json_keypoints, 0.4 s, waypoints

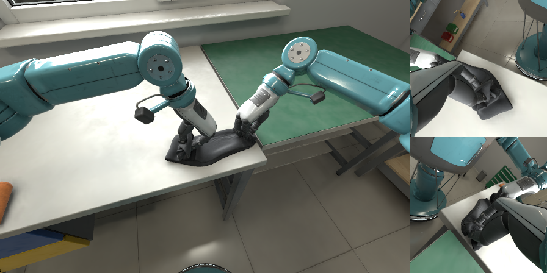R 516 -111 817, -4 8 -100, -50 86 9, 3, tips 16 28 124, 21 45 124, 6 46 124. L 471 37 834, 2 32 -95, 6 95 32, 2, tips 14 -31 125, 21 -48 125, 6 -48 126. Base. Head 0 52. Camera 217 0 1192, 62 0 -79, 0 -100 0
{"right": {"points": [521.3, -120.1, 936.5, 521.9, -120.3, 816.0, 510.7, -100.8, 818.0], "thumb": [16.4, 27.8, 124.1], "index": [21.2, 45.2, 123.9], "middle": [6.1, 45.6, 124.5]}, "left": {"points": [468.4, -0.7, 947.4, 471.5, 47.4, 837.0, 470.2, 26.8, 830.1], "thumb": [14.1, -31.3, 125.1], "index": [21.0, -48.2, 124.9], "middle": [5.6, -47.9, 125.9]}, "base": [0.0, 0.0, 0.000], "head": [0.002, 0.907]}

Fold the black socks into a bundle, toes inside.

{"right": {"points": [521.9, -120.8, 933.8, 521.3, -120.0, 813.3, 511.4, -102.8, 815.2], "thumb": [17.2, 51.2, 116.8], "index": [18.8, 31.9, 117.0], "middle": [5.2, 39.0, 121.0]}, "left": {"points": [470.0, -3.5, 947.0, 472.7, 45.0, 835.5, 470.2, 6.8, 825.8], "thumb": [15.3, -25.9, 124.8], "index": [21.5, -62.0, 125.0], "middle": [3.8, -65.1, 125.5]}, "base": [0.1, 0.9, 0.000]}
